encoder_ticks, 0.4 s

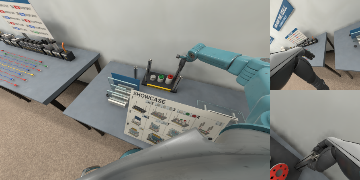R joints 72 65 -79 67 56 -51 56, 562 -575 925, 2 2 -100, 77 -64 0, 26, tips 14 25 124, 23 65 127, 6 66 126. L joints 67 70 -18 118 77 -105 34, 423 377 1213, 0 0 -100, -100 0 0, 96, tips 15 12 123, 21 -106 124, 4 -106 125. Torso joints 341. Base. Head -20 52. Camera 128 -25 1389, 58 -21 -79, -34 -94 0
2872,2791,1151,2811,2681,1473,2680,26,14,25,124,23,65,127,6,66,126,2816,2846,1838,3394,2929,855,2436,96,15,12,123,21,-106,124,4,-106,125,341,0,0,2048,1822,2639

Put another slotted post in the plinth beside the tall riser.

2871,2790,1150,2810,2682,1474,2679,34,14,20,124,22,72,126,6,72,126,2816,2846,1837,3394,2929,855,2436,96,15,12,123,21,-106,124,4,-106,125,341,0,0,2048,1822,2639
